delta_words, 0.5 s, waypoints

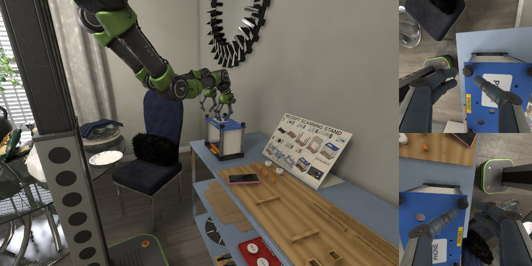R 128 310 1085, -17 98 -10, -85 -19 -49, 29, tips 0 -23 144, 12 23 146, -12 23 146. L 48 311 1321, -19 98 -4, 96 19 19, 28, tips 0 23 144, 12 -23 146, -12 -22 146. Base. Camera 582, -1 34 94, 100 2 0

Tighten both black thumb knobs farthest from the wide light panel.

R down 36 open 3t500498501i500501501m500502501 L down 37 tipaway 0 open 4t500503501i500499501m500498501 B500500500
